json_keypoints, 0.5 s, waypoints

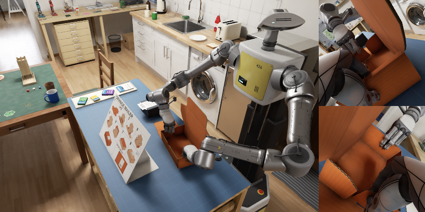R 565 -131 54, 5 -1 -100, 11 99 -1, 0, tips 18 43 122, 20 57 123, 7 47 73, -11 44 65. L 575 105 50, -1 -24 -97, 13 96 -24, 3, tips 17 -43 133, 25 -63 135, 6 -63 134, -11 -47 60. Base. Camera 1076 748 992, -37 -72 -59, -89 46 -1
{"right": {"points": [558.6, -129.6, 173.4, 563.5, -140.9, 53.6, 565.8, -121.0, 53.5], "thumb": [18.5, 43.2, 121.9], "index": [19.9, 56.7, 122.6], "middle": [7.0, 47.5, 73.1], "ring": [-10.7, 44.0, 64.6]}, "left": {"points": [575.3, 134.1, 166.6, 576.1, 116.6, 47.3, 573.0, 94.1, 52.9], "thumb": [17.4, -43.1, 133.1], "index": [24.6, -62.9, 134.6], "middle": [6.1, -62.6, 134.4], "ring": [-10.8, -47.3, 59.8]}, "base": [0.0, 0.0, 0.000]}

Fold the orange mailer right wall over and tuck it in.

{"right": {"points": [555.4, -128.8, 165.2, 560.1, -139.7, 45.4, 562.4, -119.8, 45.3], "thumb": [22.5, 70.2, 106.8], "index": [24.9, 34.0, 106.1], "middle": [7.1, 48.6, 67.3], "ring": [-10.8, 46.5, 59.9]}, "left": {"points": [576.4, 134.2, 162.6, 574.2, 115.6, 43.6, 571.7, 95.9, 48.5], "thumb": [21.8, -78.8, 113.2], "index": [22.4, -45.3, 126.8], "middle": [5.3, -46.2, 125.3], "ring": [-11.0, -46.2, 60.7]}, "base": [0.0, -0.1, 0.000]}
